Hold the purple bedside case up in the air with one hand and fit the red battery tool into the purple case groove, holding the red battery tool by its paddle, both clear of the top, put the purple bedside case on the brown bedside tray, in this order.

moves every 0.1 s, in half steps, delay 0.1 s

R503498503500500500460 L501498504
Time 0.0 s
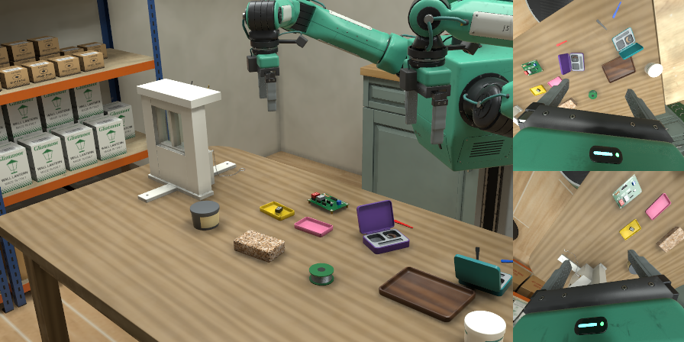C522 R502613634499600500517500401110e525571724 L574602533501600499517499401110e664562514

R510500498500506496460 L500506506500508500500
R524504490501514487460 L497518514499518498500
R542510477501524476460 L493536525500536496500
R559514465501534465460 L486554536500552496500
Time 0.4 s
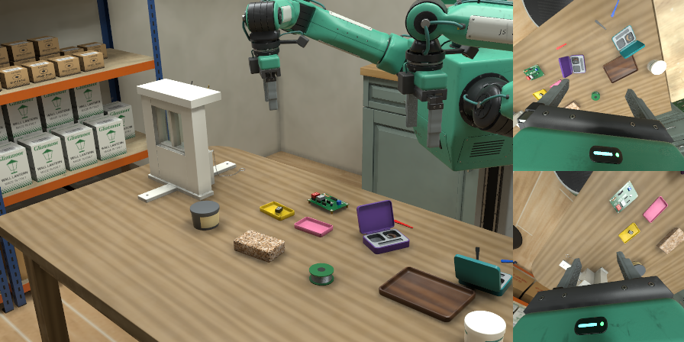C522 R507614632509600500507499400048e524573721 L573607535503600499502499400110e661563512

R569514457499542460480 L484566541500560494500
R576514452496544457500e487530479 L485568543498562494500
R578512452491546456500e487534494 L486566545498564494500
R578514452488546455500e485544506 L486568545498566494500
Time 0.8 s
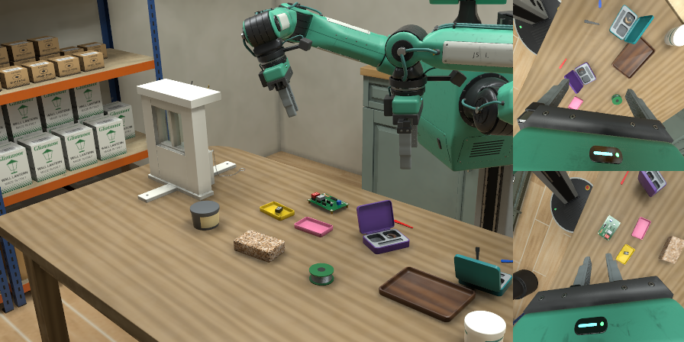C522 R522617621538592490475499403028e522579717 L569621544506600496457499410110e651565508

R574512449483546457500e485548517 L484570545496566495500
R570512448479546459500e484552526 L482568542496564495500
R567510447476546462500e486554529 L483570543496562495500
R563508449475542465500e489552532 L481572544495558498500
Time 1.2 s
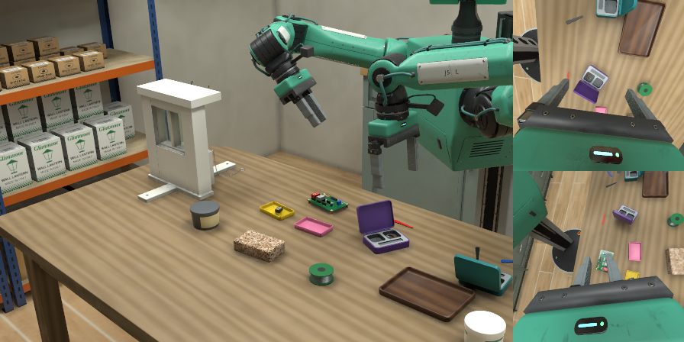C522 R537620609555574462444500417028e519589722 L565637553508599490420500440110e637563509

R554506457475536471500 L482568542496548500500
R542504466478530478500 L484562536497534499500
R532502477483522485500 L488548529500520500500
R522500485487516490500 L493532520500512500500
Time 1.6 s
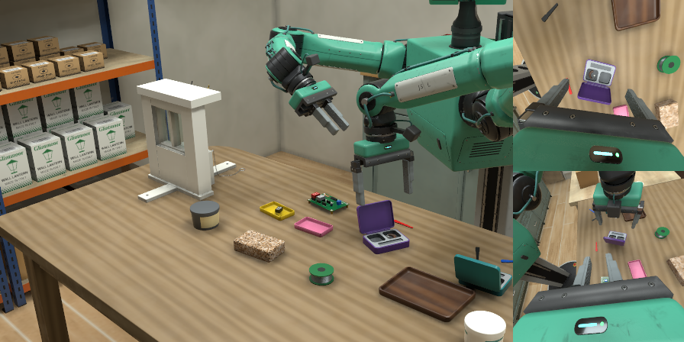C522 R546622601556557440427500431028e517596727 L562651560506599486407501464110e623560512

R512498493493510494500 L496516512499506503500
hold
hold
R503500501
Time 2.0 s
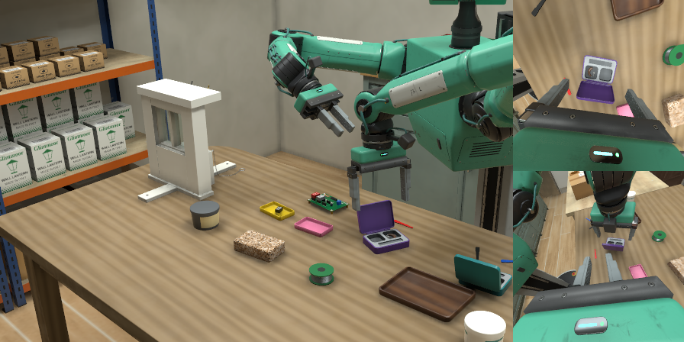C522 R547622600555554436424500435028e517597728 L561653562505599485406500467110e620559513

hold
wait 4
R504498505 L503496503
hold
hold
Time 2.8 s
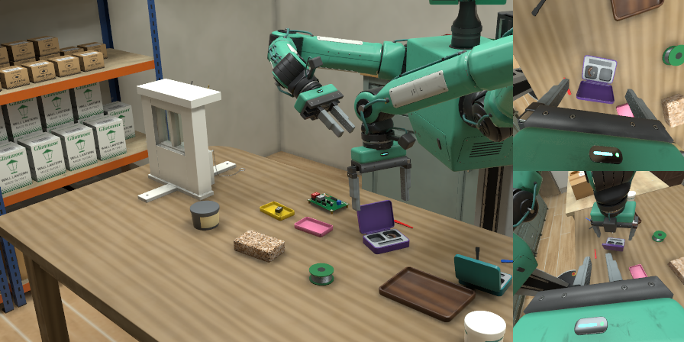C522 R547622600555554436424500435028e517598728 L561653562505599485406500467110e621559513

hold
L501502502
L501520502499500498500
L500540500
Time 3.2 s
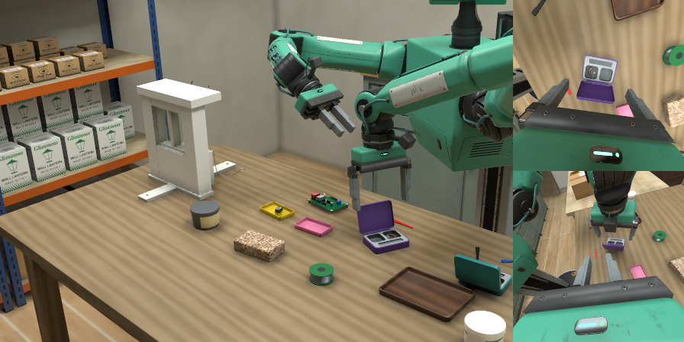C522 R548622600555554436424500435028e517598728 L561654562505599485406500467110e619559513

L499558498
L501566497
L504558499
L504546500
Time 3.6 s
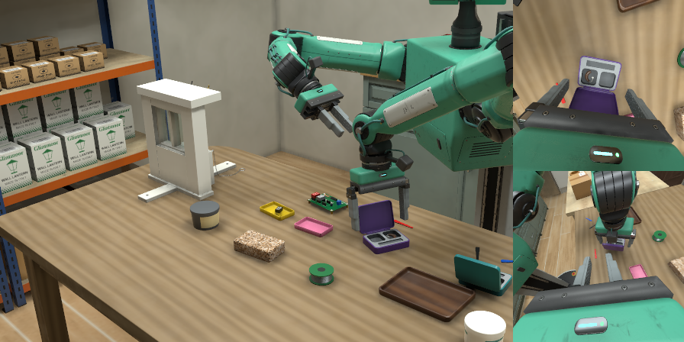C522 R547622600555554436424500435028e517597728 L561668561506599485406501467110e612563513

L504532500
L503522501
hold
L501502502
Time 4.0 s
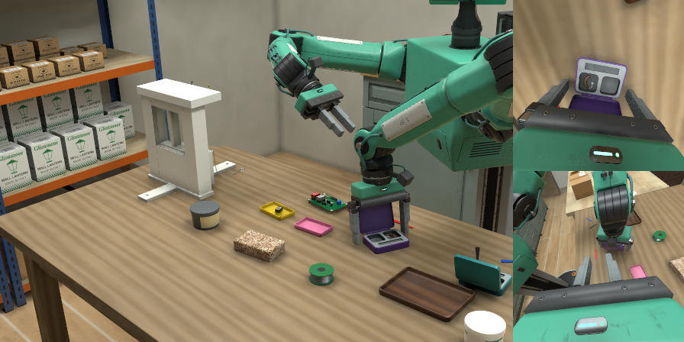C522 R547622600555554436424500435028e517597728 L561673561506599485406500467110e609565512

hold
L503498501
hold
hold
hold
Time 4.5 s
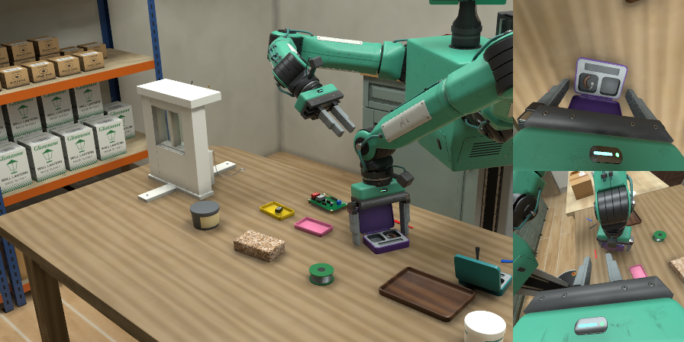C522 R547622600555554436424500435028e517597728 L561673561506599485406500467110e609565512

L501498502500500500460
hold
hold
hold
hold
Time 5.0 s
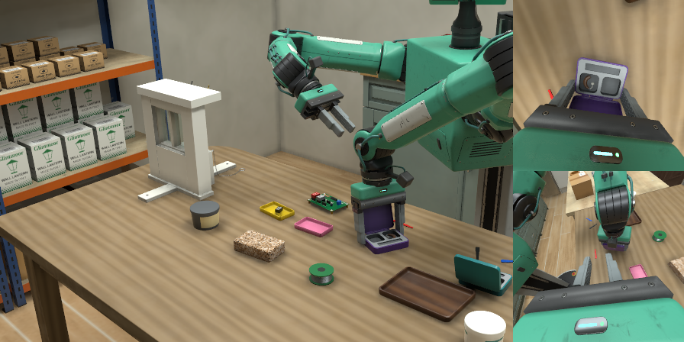C522 R547622600555554436424500435028e517598728 L561673561506599485406500467085e609565512

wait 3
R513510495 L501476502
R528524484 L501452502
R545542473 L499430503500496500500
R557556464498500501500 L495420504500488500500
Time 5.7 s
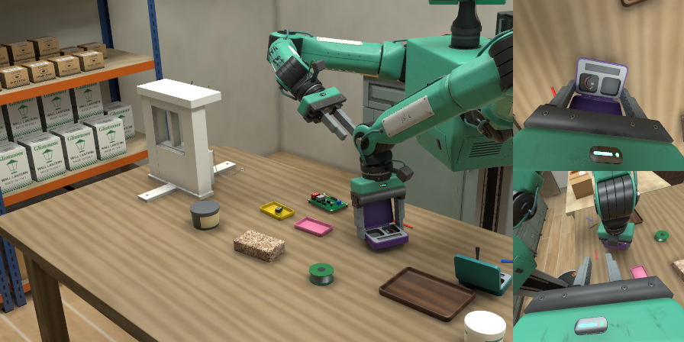C522 R551626598555554436424500435028e517599725 L561667561506599485406500467086e614562512

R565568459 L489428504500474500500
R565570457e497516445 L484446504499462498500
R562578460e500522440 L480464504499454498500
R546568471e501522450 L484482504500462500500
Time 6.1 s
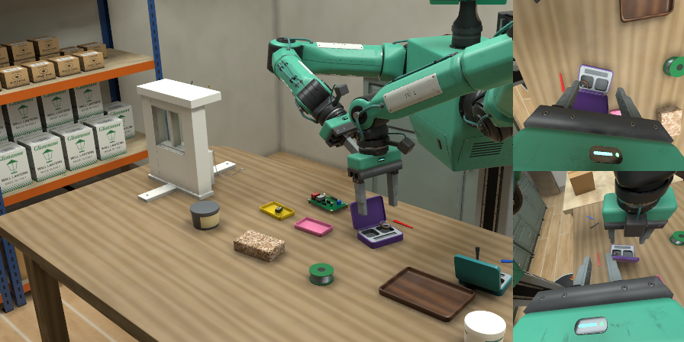C522 R564641588555554436425500434028e516603713 L558653561509599487415501447070e616556515

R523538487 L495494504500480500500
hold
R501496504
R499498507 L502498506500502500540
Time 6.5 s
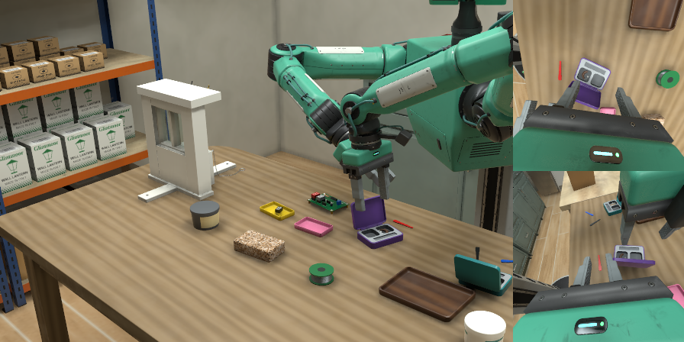C522 R569648585555554436424500435028e516605710 L557652561511599488423501436070e616556516

R487500520 L503504512500510500500
R472500537 L506512521500520500500
R461498548 L508522531498530501500
R460498551 L509534533499532503500
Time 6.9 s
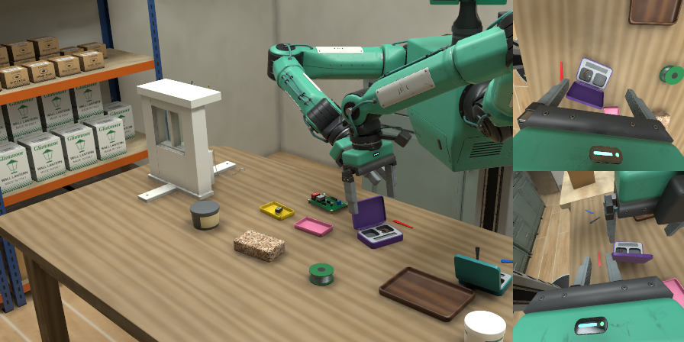C522 R564648590555554436424500435028e516607718 L557654564509599487417501444110e612555517

R471498540 L508552520501522502500
R483498526 L506566504500510500500
R494498511 L504562499
L502548499
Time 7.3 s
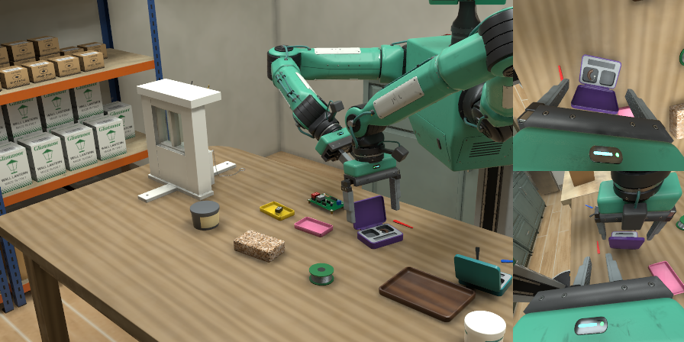C522 R558648597555554436424500435028e516609724 L559666567507599486410500456110e604558518

R501498502 L503532501
L503520501
L503510501
hold
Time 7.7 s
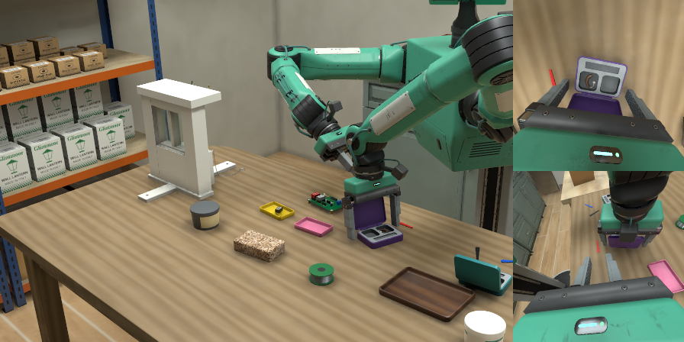C522 R558648597555554436424500435028e516609724 L559673567507599486410500456110e600560518

hold
hold
hold
L501496502500500500460
hold
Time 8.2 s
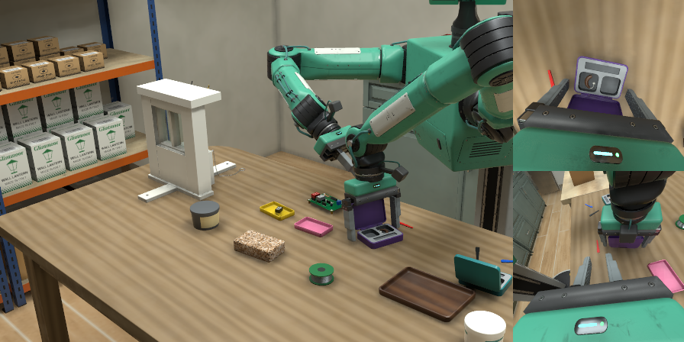C522 R558648597555554436424500435028e516609724 L559673567507599486410500456107e600560518

hold
hold
hold
hold
L503476501
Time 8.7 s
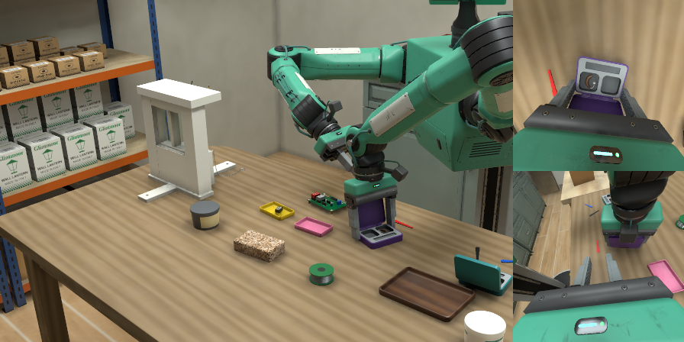C522 R558648597555554436424500435028e516609724 L558673567507599486410500456085e600560518

L501452502
L498428501501494502500
L494418500500484500500
L489428500500472500500
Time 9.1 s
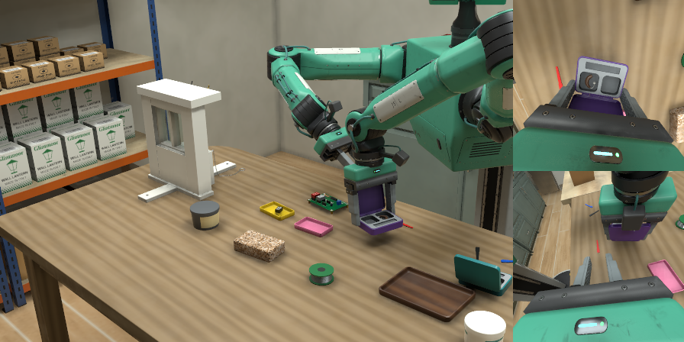C522 R558648597555554436424500435028e516609724 L558660566507599487413500451085e609556518

L485444500499460498500
L482466499499454498500
L484480498500454500500e492494507
L484486498500454500500e493514492
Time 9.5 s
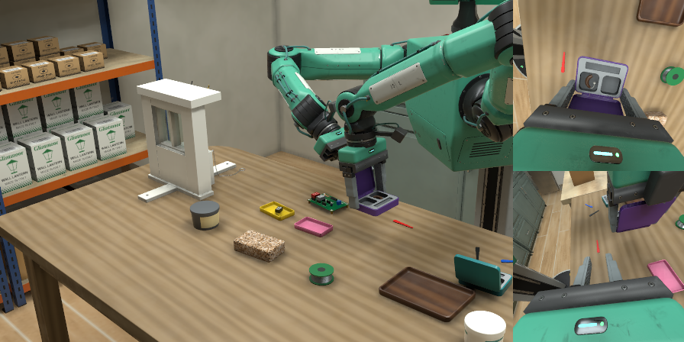C522 R558648597555554436424500435028e516609724 L554652566512599490432500426085e611553520

R504498500 L484486498500454500500e491520488
R515496490 L484488498500454500500e490506497
R531494475 L485486500498454501500e490494508
R549502457 L485486500500454500500e492490512
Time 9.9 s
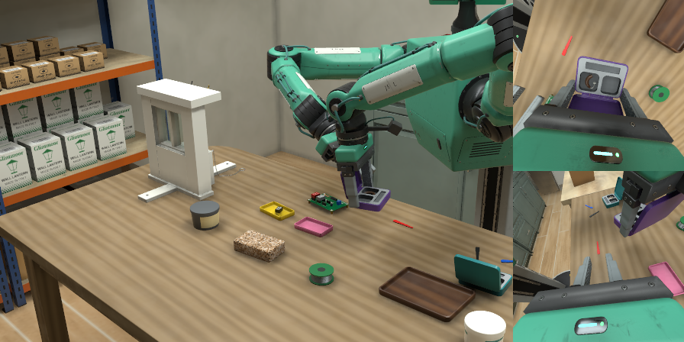C522 R561648595555554436424500435028e516608721 L550649565515599494461500408085e610554519

R563518442 L484486498500454500500e492494507
R556542447500500500500 L484486498500454500500e493512492
R543560461 L482488499500454500500e492518490
R528564478 L481488501500454500500e493508499
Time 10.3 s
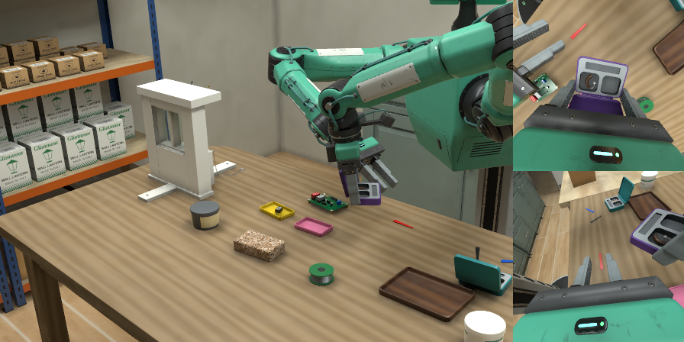C522 R572656583555554437425500434028e517609706 L546647564516599499496500400085e609555518

R517554489 L481486501500456500500
R511538496 L486486501500460500500
R508526499 L489488500500464500500
R506512500 L491492499500474500500e496500500
